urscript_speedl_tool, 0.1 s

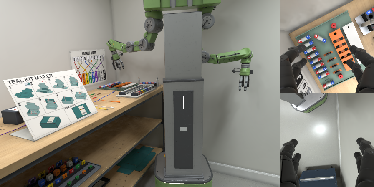R 783 334 1527, 0 100 0, 56 0 83, 126, tips 18 -74 147, 18 74 147, -18 74 147, -18 -74 147. L -227 186 2077, 21 97 14, 56 -1 -83, 97, tips 18 57 147, 18 -56 147, -18 -57 147, -18 55 147. Base. Camera 370, -1 22 98, 100 5 0

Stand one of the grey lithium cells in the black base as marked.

speedl(in_tool([0.004, 0.002, -0.001, 0.00, 0.00, 0.00]), a=5) # right
rq_move(0) # right
set_thumb([0.000, 0.000, 0.000]) # right
set_index([0.000, 0.000, 0.000]) # right
set_middle([0.000, 0.000, 0.000]) # right
set_ring([0.000, 0.000, 0.000]) # right
speedl(in_tool([0.001, -0.024, 0.063, 0.02, -0.16, -0.57]), a=5) # left
rq_move(95) # left
set_thumb([0.000, -0.031, 0.000]) # left
set_index([0.000, 0.023, 0.005]) # left
set_middle([0.000, 0.035, 0.000]) # left
set_ring([0.000, -0.025, 0.005]) # left
set_base([0.000, 0.000, 0.00])
